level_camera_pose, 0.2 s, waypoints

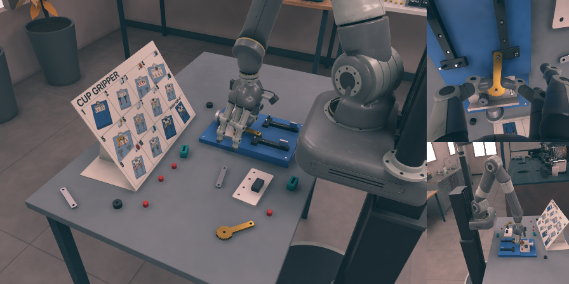R 107 696 975, 0 100 0, -63 0 -77, 13, tips 0 -21 159, 30 95 176, 0 15 161, -30 95 176. Base. Camera 750, 0 61 79, 100 0 0
R527674494500600500437500423013t500500500i500500500m500500500r500500500 B500500500

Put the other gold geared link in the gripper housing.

R527672494500600500437500423024t500497500i500517490m500507499r500520489
